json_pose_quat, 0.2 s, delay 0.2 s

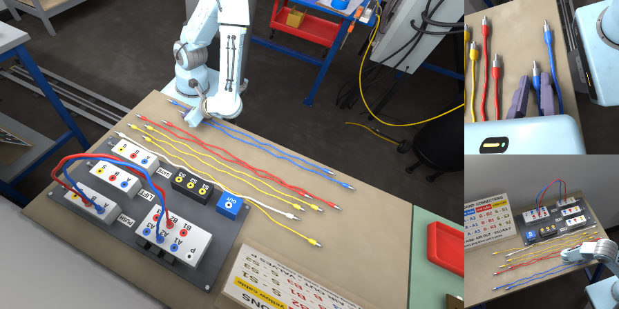R 313 140 16, -1 -80 -60, -100 1 0, 19. Camera 833 500 665, -54 -17 -82, -43 90 9
{"arm": {"position": [0.313, 0.140, 0.016], "rotation": [0.316, 0.631, -0.635, 0.314], "gripper": 0.019}}

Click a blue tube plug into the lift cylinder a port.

{"arm": {"position": [0.314, 0.140, 0.013], "rotation": [0.316, 0.630, -0.636, 0.314], "gripper": 0.007}}
